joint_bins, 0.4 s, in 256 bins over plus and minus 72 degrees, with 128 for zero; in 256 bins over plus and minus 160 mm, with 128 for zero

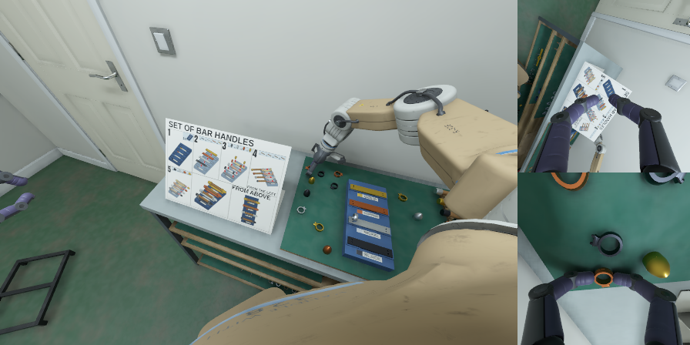R joints 80 46 -116 53 -45 17 -17, 479 -468 812, 19 12 -97, -55 83 0, 23, tips 0 -20 129, 0 20 130. L joints 121 71 -108 119 -46 6 -46, 463 272 1130, 55 -51 -67, 77 0 64, 14, tips 0 16 146, 0 -15 147. Torso joints 545. Base. Head -26 49. Camera 89 -34 1412, 59 -29 -75, -44 -90 0

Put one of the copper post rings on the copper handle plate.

138 134 129 139 119 125 129 18 128 126 129 128 130 129 128 128 128 128 128 128 128 28 128 128 128 128 128 128 128 128 128 128 128 128
